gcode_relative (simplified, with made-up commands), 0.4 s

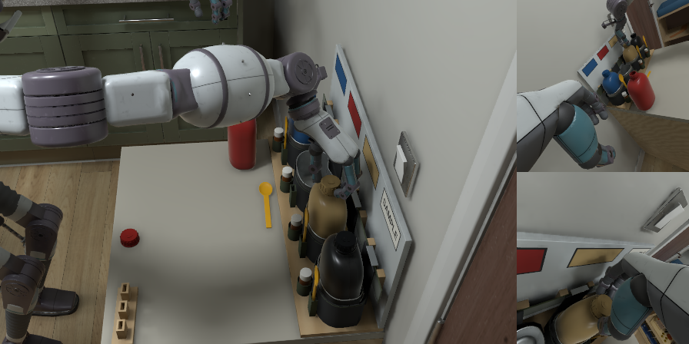R 952 -193 224, 1 -2 -100, 74 -67 2, 37, tips 10 27 152, 35 84 154, 9 87 154. L 630 385 284, 13 -9 -99, -81 57 -15, 52, tips 21 -22 153, 34 -94 155, 9 -95 154. Base. Camera 816 -1060 1102, -2 71 -70, 100 4 1

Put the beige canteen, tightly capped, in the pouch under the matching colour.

T1 G91 G1 X0.0 Y0.0 Z0.0 A0.0 B0.0 C0.0 S54.3
T1 M100 (thumb) 9.1 -5.9 1.2
T1 M100 (index) -0.8 11.1 0.0
T1 M100 (middle) 0.0 7.8 -0.1
T2 G91 G1 X0.0 Y0.0 Z0.0 A0.0 B0.0 C0.0 S52.6
